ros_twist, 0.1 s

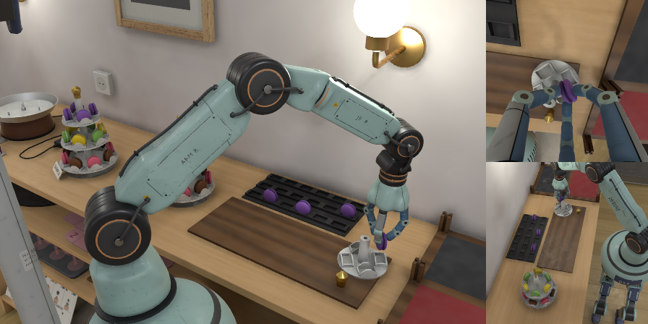R -377 -478 942, 3 2 -100, -93 38 -2, 23, tips 0 -19 147, 16 9 148, -17 10 146. Base. Camera -681 469 1656, 53 -70 -48, -80 -59 -1

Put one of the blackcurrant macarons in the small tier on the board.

twist: {linear: {x: 0.000, y: 0.000, z: -0.059}, angular: {x: -0.02, y: 0.09, z: 0.00}}
gripper: {position: 0.008}
thumb: {thumb_x: 0.000, thumb_y: 0.000, thumb_z: 0.000}
index: {index_x: 0.000, index_y: 0.000, index_z: 0.000}
middle: {middle_x: 0.000, middle_y: 0.000, middle_z: 0.000}
cmd_vel: {linear: {x: 0.000, y: 0.000}, angular: {z: 0.00}}
